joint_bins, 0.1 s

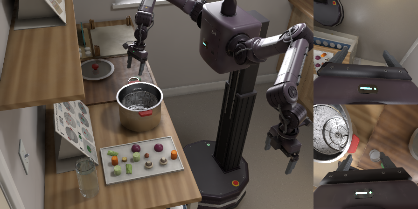R joints 117 55 -119 121 -65 0 -47, 464 -197 195, 24 10 -97, 36 -93 -1, 85. L joints 14 132 -48 80 -69 45 66, 226 695 318, 0 0 -100, 0 100 0, 110. Torso joints 812. Base. Camera 944 1296 1263, -29 -71 -64, -93 37 1

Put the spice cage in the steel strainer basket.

125 138 124 127 132 124 113 196 127 128 128 127 128 128 128 255 128 128 128 128
